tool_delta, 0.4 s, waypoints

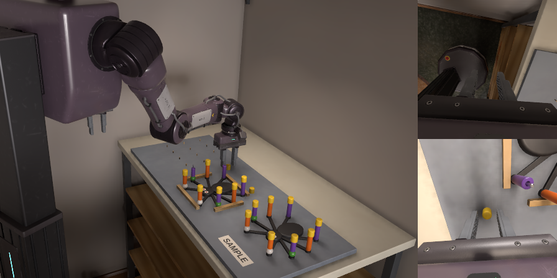R 101 704 1378, 0 100 0, -88 0 -48, 34. L -381 608 1416, 0 100 0, 84 0 54, 34. Base. Camera 745, 2 40 91, 100 -4 0

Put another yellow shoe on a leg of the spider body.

R498499508500500500500 L500500500 B500500501
